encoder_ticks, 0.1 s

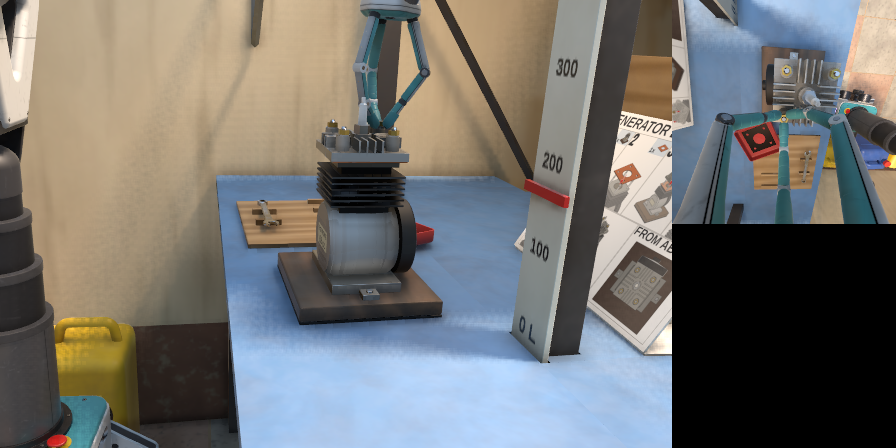R joints 118 31 -116 73 -68 88 57, 619 -158 1011, -4 -6 -100, -93 35 2, 8, tips 0 -11 198, 9 4 199, -9 5 198. Torso joints 313. Camera 443 -1052 1121, 13 95 -29, 99 -12 5
3388,2400,728,2877,1273,3051,2694,8,0,-11,198,9,4,199,-9,5,198,313

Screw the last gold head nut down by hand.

3416,2393,679,2881,1311,3025,3122,0,0,0,195,-5,-2,193,3,-3,193,312
